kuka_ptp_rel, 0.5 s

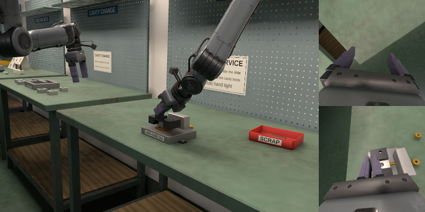R joints 20 70 -115 106 39 7 -145, 182 -259 102, 50 62 -61, 78 -62 1, 10. L joints -4 -5 -7 107 13 -97 87, 426 164 179, 11 -13 -99, -99 -6 -10, 94. Torso joints 649. Base. Camera -834 -458 336, 96 19 -20, 20 -98 2

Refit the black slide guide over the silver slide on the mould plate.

R: PTP_REL {A1 -0.80, A2 -1.93, A3 0.41, A4 -2.77, A5 0.59, A6 0.41, A7 0.95}
R: GRIP(0.0)
